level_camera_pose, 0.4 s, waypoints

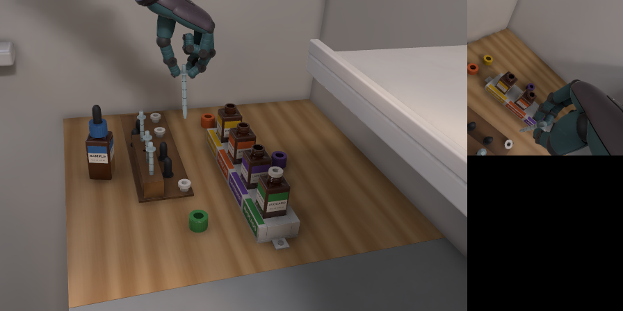R -60 300 736, -1 100 -1, 91 1 42, 10, tips 16 32 124, 24 57 125, 6 57 125, -10 42 60, -22 40 54. Base. Camera 534, 4 53 85, 100 -7 0
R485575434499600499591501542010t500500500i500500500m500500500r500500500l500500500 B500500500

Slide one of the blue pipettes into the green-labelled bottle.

R519568412498600499591502542000t500505499i499497499m500498499l501500501
